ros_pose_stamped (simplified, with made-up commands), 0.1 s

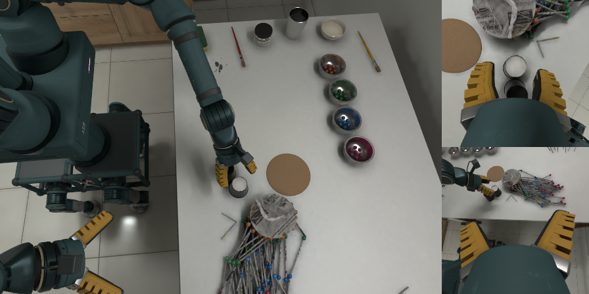R 350 -477 336, 72 12 -68, 17 -99 0, 87. L 598 -280 82, 23 -54 -81, -92 -40 0, 61. Camera 527 -518 896, 4 37 -93, 100 -9 1
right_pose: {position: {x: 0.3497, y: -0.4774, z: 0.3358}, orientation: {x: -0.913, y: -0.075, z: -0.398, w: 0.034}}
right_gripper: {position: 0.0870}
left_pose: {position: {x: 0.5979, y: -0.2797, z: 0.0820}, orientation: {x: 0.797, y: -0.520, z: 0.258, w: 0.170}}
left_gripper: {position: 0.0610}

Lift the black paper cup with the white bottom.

right_pose: {position: {x: 0.3502, y: -0.4777, z: 0.3355}, orientation: {x: -0.913, y: -0.075, z: -0.398, w: 0.035}}
left_pose: {position: {x: 0.6030, y: -0.2937, z: 0.0610}, orientation: {x: 0.796, y: -0.520, z: 0.258, w: 0.170}}
left_gripper: {position: 0.0581}
